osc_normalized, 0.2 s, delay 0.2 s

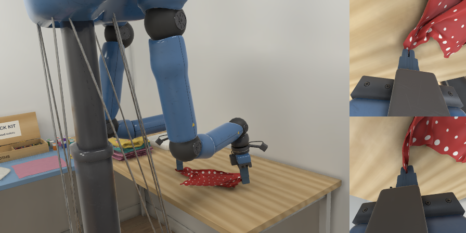R 448 -64 841, 14 1 -99, 42 90 7, 3. L 304 227 841, 0 1 -100, -41 -91 0, 2. Base. Camera -304 -1041 1368, 42 88 -20, 89 -44 -7

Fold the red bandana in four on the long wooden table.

[0.091, 0.075, -0.021, -0.030, 0.001, 0.162, 0.89, -0.093, -0.072, -0.025, -0.006, -0.009, 0.174, 1.00, 0.000, 0.000, 0.000]
